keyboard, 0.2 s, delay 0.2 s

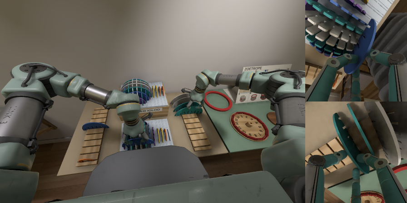R 281 568 452, 0 100 0, 80 0 60, 31, tips 0 -30 147, 9 5 147, -26 15 146. L -81 509 197, 1 99 -10, 92 -5 -39, 27, tips 0 30 146, 3 -2 143, -27 -16 147. Base. Camera 682, 0 75 66, 100 0 0

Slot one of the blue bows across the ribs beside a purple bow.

R> x1 L> f22 x2
